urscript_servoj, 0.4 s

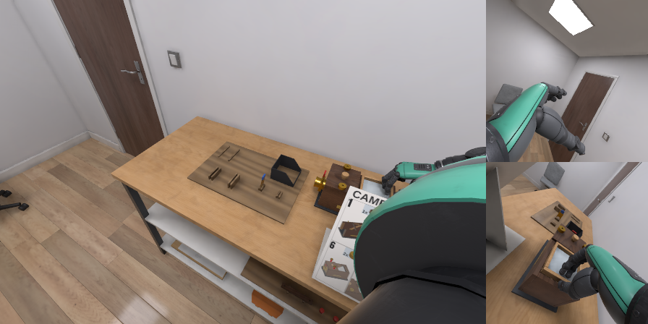R joints -14 57 47 40 94 -88 -99, 220 -697 139, 13 8 -99, 86 49 15, 10, tips 15 31 125, 24 56 126, 7 56 125, -10 43 56, -22 41 51. L joints 22 44 54 115 82 -73 47, 381 459 682, 69 -71 -15, -69 -58 -44, 96, tips 15 12 123, 21 -106 124, 4 -106 125, -13 -107 122, -28 -104 102. Torso joints 418. Base. Head -30 41. Camera 76 -42 665, 65 -37 -66, -50 -87 0
servoj([-0.2505, 0.9872, 0.8161, 0.7058, 1.6353, -1.5393, -1.7222]) # right
rq_move(229) # right
set_thumb([0.015, 0.031, 0.125]) # right
set_index([0.024, 0.056, 0.126]) # right
set_middle([0.007, 0.056, 0.125]) # right
set_ring([-0.010, 0.043, 0.056]) # right
set_little([-0.022, 0.041, 0.051]) # right
servoj([0.3786, 0.7664, 0.9350, 2.0071, 1.4240, -1.2820, 0.8257]) # left
rq_move(0) # left
set_thumb([0.015, 0.012, 0.123]) # left
set_index([0.021, -0.106, 0.124]) # left
set_middle([0.004, -0.106, 0.125]) # left
set_ring([-0.013, -0.107, 0.122]) # left
set_little([-0.028, -0.104, 0.102]) # left
set_torso([0.418])
set_base([0.000, 0.000, 0.0000])
set_head([-0.5195, 0.7170])

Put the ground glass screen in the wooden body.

servoj([-0.2603, 0.9879, 0.8262, 0.7200, 1.6371, -1.5432, -1.7110]) # right
rq_move(198) # right
set_thumb([0.015, 0.028, 0.124]) # right
set_index([0.024, 0.065, 0.125]) # right
set_middle([0.007, 0.063, 0.125]) # right
set_ring([-0.010, 0.041, 0.063]) # right
set_little([-0.021, 0.039, 0.057]) # right
set_base([0.000, 0.000, -0.0002])
set_head([-0.5171, 0.7148])
